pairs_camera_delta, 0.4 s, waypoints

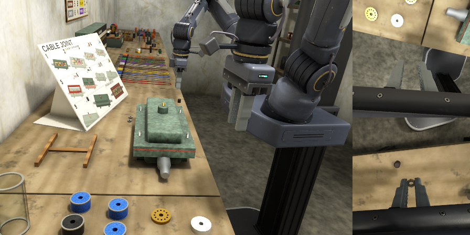R 7 -141 1228, -9 92 38, 8 39 -92, 12. L 122 6 569, -10 92 38, -24 -39 89, 26. Base. Camera 427, 9 -92 -38

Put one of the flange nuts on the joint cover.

R: position x=+7 y=+18 z=-103 rotation rx=+3.0 ry=-27.2 rz=-11.4 grip=-5 | L: position x=+0 y=+0 z=+0 | base forward=+0 left=+0 turn_left=+0.0
